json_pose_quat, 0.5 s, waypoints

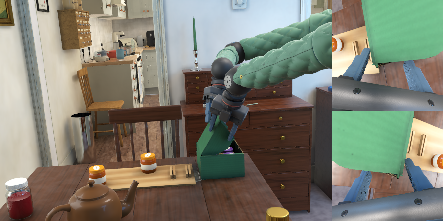R 694 72 162, 20 43 -88, 82 42 39, 60. L 688 206 162, 25 -41 -88, -86 33 -40, 60. Base. Camera 803 1382 519, 5 -97 -23, -100 -4 -7
{"right": {"position": [0.694, 0.072, 0.162], "rotation": [0.022, -0.481, -0.841, -0.245], "gripper": 0.060}, "left": {"position": [0.688, 0.206, 0.162], "rotation": [0.008, 0.522, -0.816, 0.248], "gripper": 0.060}, "base": [0.000, 0.000, 0.000]}

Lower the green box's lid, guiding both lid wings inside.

{"right": {"position": [0.682, 0.071, 0.138], "rotation": [-0.025, -0.466, -0.840, -0.276]}, "left": {"position": [0.676, 0.205, 0.138], "rotation": [-0.038, 0.506, -0.816, 0.277]}}
